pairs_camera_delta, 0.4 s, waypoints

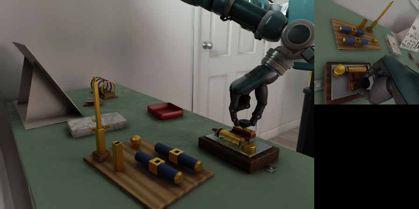R 216 41 612, 2 95 30, -100 0 5, 11, tips 13 29 124, 15 66 125, 7 45 63, -10 43 56, -22 42 51. Base. Camera 1143, -2 -96 -29

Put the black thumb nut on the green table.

position x=-1 y=+1 z=+0 rotation rx=-1.1 ry=-48.9 rz=-15.5 grip=-11 thumb thumb_x=+2 thumb_y=+15 thumb_z=-5 index index_x=+3 index_y=-18 index_z=-6 middle middle_x=+0 middle_y=+0 middle_z=+1 ring ring_x=+0 ring_y=+0 ring_z=+0 little little_x=+0 little_y=+0 little_z=+0 | base forward=+0 left=+0 turn_left=+0.0
